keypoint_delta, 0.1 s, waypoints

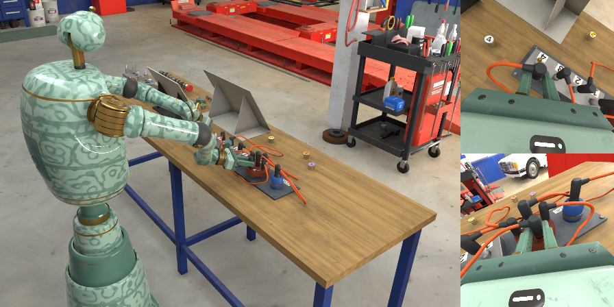R 85 954 1652, 93 30 21, 22 1 -98, 21. L -108 913 1900, 37 71 60, 86 0 -52, 21. Base. Camera 1038, 0 48 88, 100 0 0

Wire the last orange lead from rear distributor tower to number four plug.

R500518500505500479495500521 L500501501482500511518500489 B500500500
